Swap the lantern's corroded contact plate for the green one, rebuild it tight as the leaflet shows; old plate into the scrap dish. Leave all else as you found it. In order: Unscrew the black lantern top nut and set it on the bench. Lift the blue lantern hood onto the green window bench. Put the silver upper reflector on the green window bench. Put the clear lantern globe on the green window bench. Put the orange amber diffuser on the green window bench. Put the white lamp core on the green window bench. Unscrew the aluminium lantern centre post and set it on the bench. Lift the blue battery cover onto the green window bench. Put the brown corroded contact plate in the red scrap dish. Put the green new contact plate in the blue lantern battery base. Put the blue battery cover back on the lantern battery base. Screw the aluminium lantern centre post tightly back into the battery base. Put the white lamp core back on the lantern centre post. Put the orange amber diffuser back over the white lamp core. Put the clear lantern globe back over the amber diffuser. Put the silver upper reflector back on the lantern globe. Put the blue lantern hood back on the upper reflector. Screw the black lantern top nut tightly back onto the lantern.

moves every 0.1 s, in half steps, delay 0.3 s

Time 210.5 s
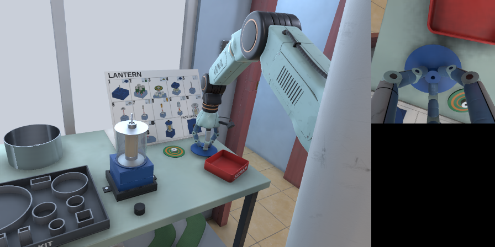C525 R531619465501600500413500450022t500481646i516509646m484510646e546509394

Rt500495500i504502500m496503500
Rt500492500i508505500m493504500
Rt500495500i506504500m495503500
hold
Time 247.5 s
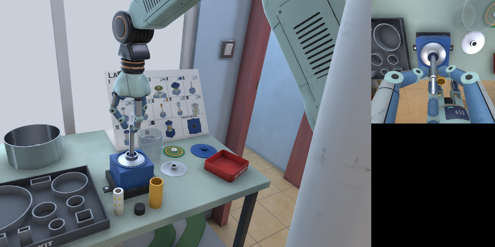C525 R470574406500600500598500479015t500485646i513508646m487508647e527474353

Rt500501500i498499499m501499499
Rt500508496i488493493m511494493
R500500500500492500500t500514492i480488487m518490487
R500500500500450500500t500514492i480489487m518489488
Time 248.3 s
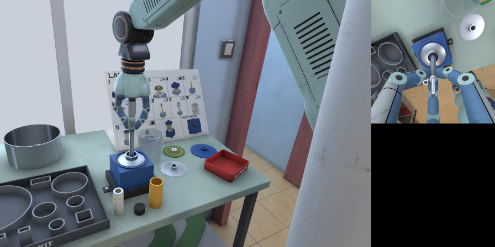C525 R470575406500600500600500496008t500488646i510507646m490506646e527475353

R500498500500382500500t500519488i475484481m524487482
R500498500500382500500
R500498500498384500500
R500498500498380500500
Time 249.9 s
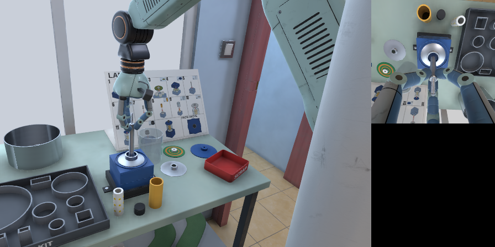C525 R470574406500600500404500471008t500488645i510507646m490506646e527474353

R502498498500382500500
R502498500500382500500
R500498500500380500500t500514492i482487487m519491488
R500498500500380500500t500505498i493495497m507497497
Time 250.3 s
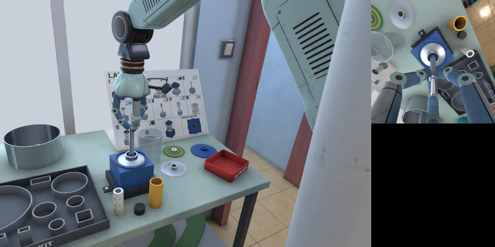C525 R470574406500600500463500407008t500488646i510506646m490506646e527475353

R500498500500398502500t500499500i501501500m499501500
R500498500500482500500t500497500i502502500m497502500
R500500500500570500500t500497499i503502499m497502499
R500500500500610500500
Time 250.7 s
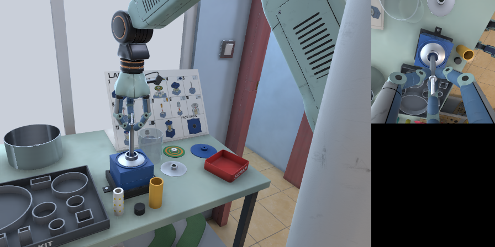C525 R470574406500600500547500412011t500486646i511507647m489506646e527474353

R502500500500620500500
R500500500500618500500t500499501i502501501m498501501
R500500500500620500500t500499501m498501501
R500500500500618498500t500498501
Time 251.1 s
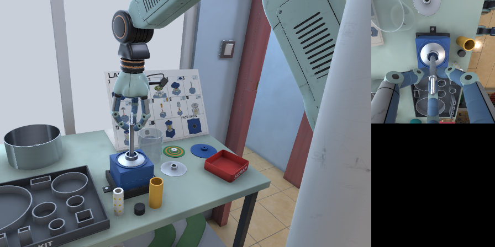C525 R470574406500600500480500402016t500484645i514509646m487508645e527474353

R500500500500618498500i501500500
R500500500500618500500i501500500
R500500500500616500500
R500500500500616500500
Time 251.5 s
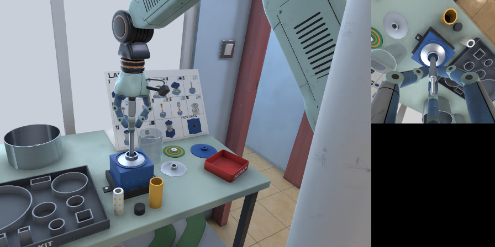C525 R470574406500600500410500456019t500482646i515509647m485509646e527475353

R500500500500618500500
R500500500500620500500
R500500500500616500500
R500500500500618500500
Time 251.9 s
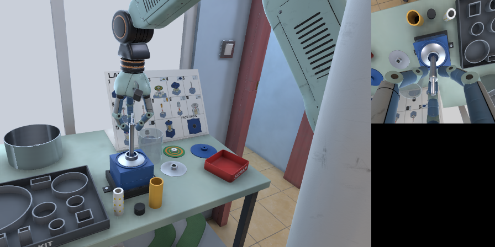C525 R470574406500600500410500543020t500482646i516509647m485509646e527474353

R500500500500618500500
R500500500500620500500
R500500500500618500500
R500500500500618498500
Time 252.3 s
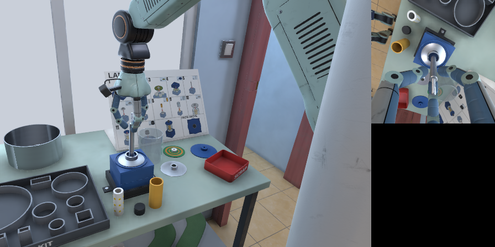C525 R470574406500600500476500597020t500482646i516509647m485509646e527474353

R500500500500620498500
R500500500500618500500
R500500500502618500500
R500500500502618500500
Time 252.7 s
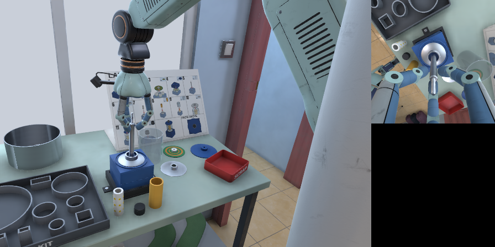C525 R470574406500600500570500571020t500482646i516509647m485509646e527475353

R500500500500618500500t500505500i495497500m503498500
R500500500500618500500
R500500500500610500500t500505500m504498500
R500500500500568500500t500505500i495497499m504498500
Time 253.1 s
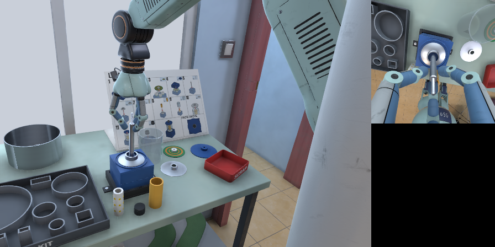C525 R470574406500600500600500501019t500483646i515509647m485509646e527474353

R500500500500524500500t500499500i499500499m504498500
Rt500504498i494497497m504498498
Rt500512493i484492490m513492491
R500500500500492498500t500516491i479489487m518489487
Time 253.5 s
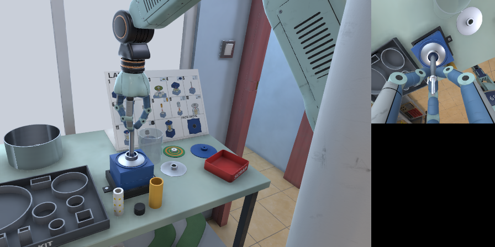C525 R470574406500600500587500450011t500486647i512506647m488507647e527474353

R500500500500450500500t500515492
R500498500500404500500i481489488m517490489
R500498498500386500500t500515492i481488487m518489488
R500498498500382500500t500517491i479487485m521488486
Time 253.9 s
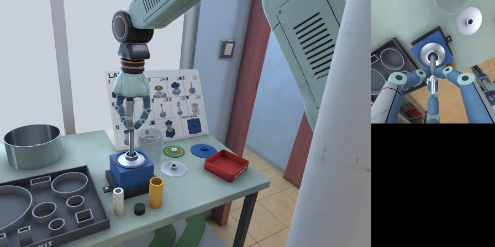C525 R470574406500600500594500465008t500488646i510506646m490506646e527475353

R500498498500384500500t500519489i476486482m523487483
R500498498498380500500t500520488i475485481m524486482
R500498500498382500500
R500498500500382502500
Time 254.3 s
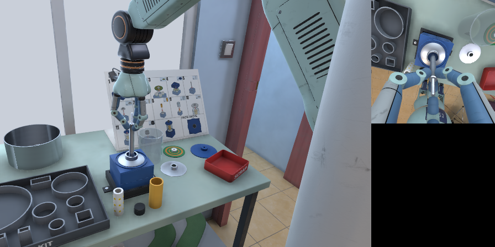C525 R470574406501600500587499550008t500488646i510506646m490506646e527474353

R500498498500382502500
R500498498500384500500
R500498500498384500500
R500498500498382500500
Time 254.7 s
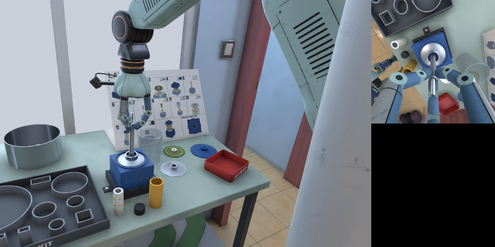C525 R470574406500600500514500599008t500488646i510506646m490506646e527474352

R502498500500382500500
R502498498500380500500
R500498498500384500500
R500498500500384500500
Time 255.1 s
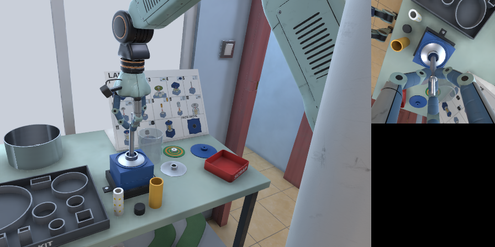C525 R470574406500600500431500573008t500488646i510506646m490506646e527474353

R500498500500380500500
R500498500500384500500
R500498500500384500500
R500498500500382500500
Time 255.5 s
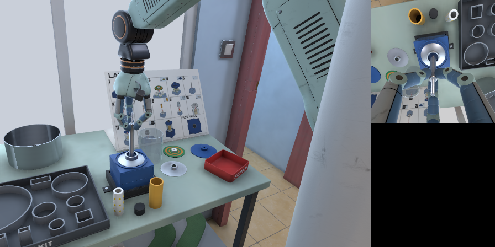C525 R470574406500600500400500492008t500488646i510506646m490506646e527474353

R500498500500382500500
R500498500500380500500
R500498500500384500500
R500498500500382500500t500515492i481488487m519488487
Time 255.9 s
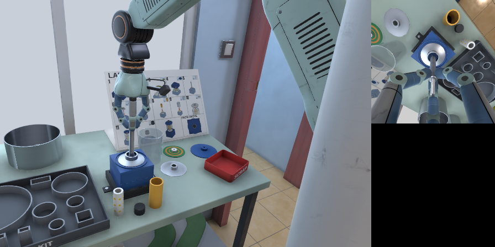C525 R470574406500600500444500417008t500488646i510506646m490506646e527474353

R500498500500382500500t500505498i493496497m507496497
R500498498500400500500t500499500i501500500m499500500
R500498498500482500500t500497500i503501500m497502500
R500500500500568500500t500496499i503502499m497502499
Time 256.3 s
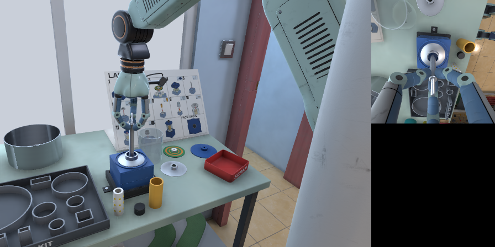C525 R470574406500600500530500405008t500488646i510506646m489506646e527474353

R500500500500610500500
R500500500500618500500t500499500
R500500500500618500500t500499501i502501501m498501501
R500500500500618500500i502501501
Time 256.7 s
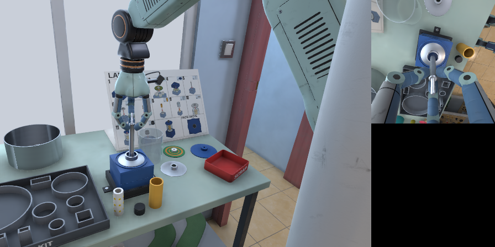C525 R470574406500600500501500400016t500483646i513508646m487508645e527474353

R500500500500618500500t500499500
R500500500500620500500t500499500
R500500500500620498500
R500500500500618498500i501500500
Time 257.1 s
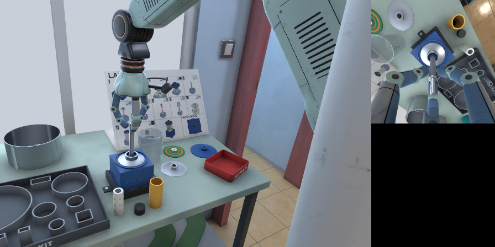C525 R470574406500600500423500436019t500482646i515509647m485509646e527474352

R500500500500616500500
R500500500500616500500
R500500500500618500500
R500500500500618500500
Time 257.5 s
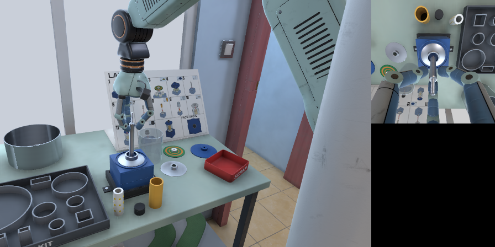C525 R470574406500600500402500521020t500482646i516509647m485509646e527474353

R500500500500620500500
R500500500500620500500
R500500500502616500500
R500500500502620500500
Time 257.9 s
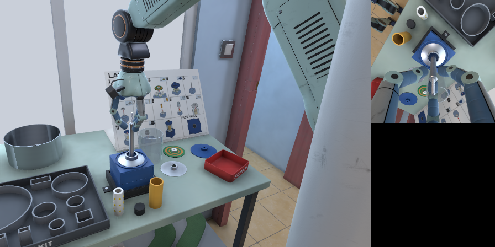C525 R470574406500600500465500594020t500482646i516509647m485509646e527474353

R500500500500620500500
R500500500500618500500
R500500500500616500500
R500500500500620500500
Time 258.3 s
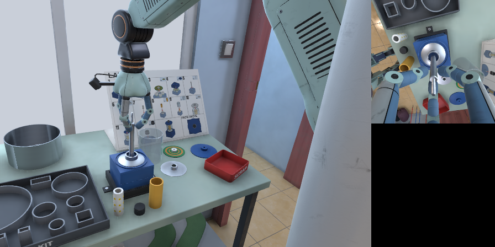C525 R470574406500600500543500590020t500482646i516509647m485509646e527474353

R500500500500620500500
R500500500500616498500t500505500i495498500m504498500
R500500500500618498500
R500500500502612500500i495497500m504498500
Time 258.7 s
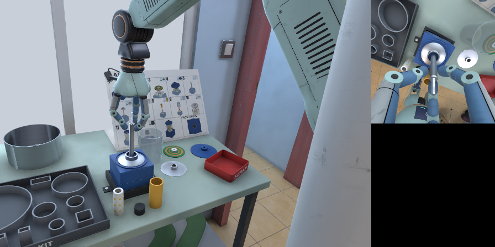C525 R470574406500600500597500524020t500482646i516509647m485509646e527474353

R500500500502568500500t500505500i495497500m504498500
R500500500500522500500t500501500i499499499m500499500
R500500500t500508496i489494493m510494494
Rt500515491i479489486m519488487
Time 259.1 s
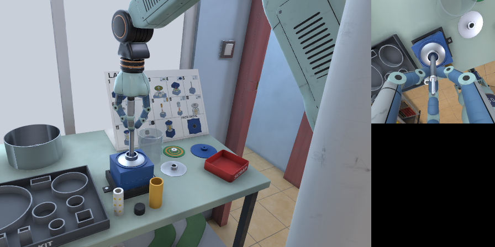C525 R470574406500600500588500452012t500486647i512507648m488507647e527474353

R500500500500492500500t500521487i473486480m525485481
R500498500500450500500t500517490i477488484m521487485
R502498500500406500500t500513493i481490488m517490489
R502498498500388500500t500514492i481489487m518490488
